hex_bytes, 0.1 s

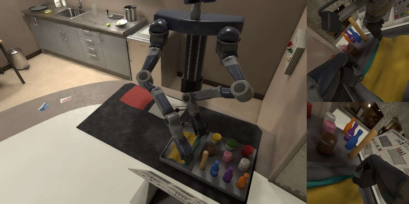R 150 939 566, 8 98 -18, 43 -20 -88, 7, tips 15 31 125, 15 63 125, 7 43 74, -10 40 66, -21 39 60. L 232 939 723, 9 98 -18, -39 21 90, 7, tips 15 -31 124, 16 -63 126, 6 -43 74, -10 -40 66, -22 -39 59. Base. Camera 989, -3 67 74, 100 4 0

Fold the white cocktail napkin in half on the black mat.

7DD7EA7A58387F07FCEC180080080080080080080080080080080080080080080081E81079D7CC7F4802EC5800800800800800800800800800800800800800800800800800800
